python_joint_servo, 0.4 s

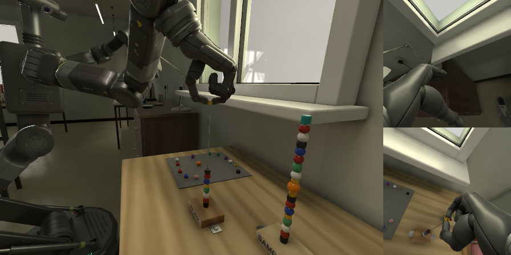R joints 75 51 61 69 -17 -112 -48, 271 -769 270, 8 12 -99, 81 -59 -1, 1, tips 18 34 106, 19 56 108, 6 45 66, -10 41 59, -22 41 54. L joints 116 3 -80 82 73 -96 77, 497 -86 362, 0 0 -100, -100 0 0, 96, tips 15 12 123, 21 -106 124, 4 -106 125, -13 -107 122, -28 -104 102. Torso joints 243. Camera -2 -1010 315, 65 72 -25, 74 -67 2
right.servo_j([1.303, 0.890, 1.070, 1.213, -0.296, -1.951, -0.841])
right.gripper.move(0.001)
right.move_thumb(0.018, 0.034, 0.106)
right.move_index(0.019, 0.056, 0.108)
right.move_middle(0.006, 0.045, 0.066)
right.move_ring(-0.010, 0.041, 0.059)
right.move_little(-0.022, 0.041, 0.054)
left.servo_j([2.031, 0.055, -1.398, 1.436, 1.281, -1.684, 1.342])
left.gripper.move(0.096)
left.move_thumb(0.015, 0.012, 0.123)
left.move_index(0.021, -0.106, 0.124)
left.move_middle(0.004, -0.106, 0.125)
left.move_ring(-0.013, -0.107, 0.122)
left.move_little(-0.028, -0.104, 0.102)
torso.move(0.243)

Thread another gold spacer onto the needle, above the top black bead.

right.servo_j([1.285, 0.882, 1.090, 1.218, -0.295, -1.941, -0.847])
right.gripper.move(0.000)
right.move_thumb(0.018, 0.037, 0.105)
right.move_index(0.019, 0.053, 0.107)
right.move_ring(-0.011, 0.042, 0.059)
right.move_little(-0.021, 0.040, 0.055)
